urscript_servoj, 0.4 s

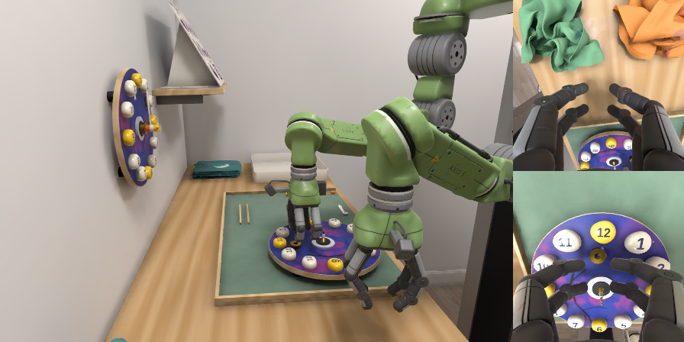R joints -29 -1 70 34 133 129 -110, 494 31 67, -1 0 -100, 5 -100 0, 32, tips 18 -24 130, 18 23 130, -18 23 130, -18 -23 130. L joints 22 -26 84 58 112 157 -100, 432 339 122, 0 0 -100, 98 -18 0, 29, tips 19 23 147, 18 -23 146, -18 -23 146, -18 22 146. Torso joints 696. Base. Camera 643 784 463, -5 -96 -29, -100 6 -2
servoj([-0.5070, -0.0236, 1.2272, 0.5900, 2.3270, 2.2572, -1.9252]) # right
rq_move(191) # right
set_thumb([0.018, -0.024, 0.130]) # right
set_index([0.018, 0.023, 0.130]) # right
set_middle([-0.018, 0.023, 0.130]) # right
set_ring([-0.018, -0.023, 0.130]) # right
servoj([0.3850, -0.4615, 1.4725, 1.0160, 1.9608, 2.7397, -1.7460]) # left
rq_move(196) # left
set_thumb([0.019, 0.023, 0.147]) # left
set_index([0.018, -0.023, 0.146]) # left
set_middle([-0.018, -0.023, 0.146]) # left
set_ring([-0.018, 0.022, 0.146]) # left
set_torso([0.696])
set_base([0.000, 0.000, 0.0000])

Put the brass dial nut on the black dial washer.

servoj([-0.5075, -0.0308, 1.2131, 0.6048, 2.3409, 2.2353, -1.9096]) # right
rq_move(188) # right
set_thumb([0.018, -0.024, 0.131]) # right
set_index([0.018, 0.025, 0.131]) # right
set_middle([-0.018, 0.025, 0.131]) # right
set_ring([-0.018, -0.024, 0.130]) # right
servoj([0.3849, -0.4594, 1.4717, 1.0137, 1.9607, 2.7400, -1.7460]) # left
set_thumb([0.019, 0.022, 0.146]) # left
set_index([0.018, -0.023, 0.147]) # left
set_middle([-0.018, -0.023, 0.147]) # left
set_base([0.000, 0.000, 0.0001])
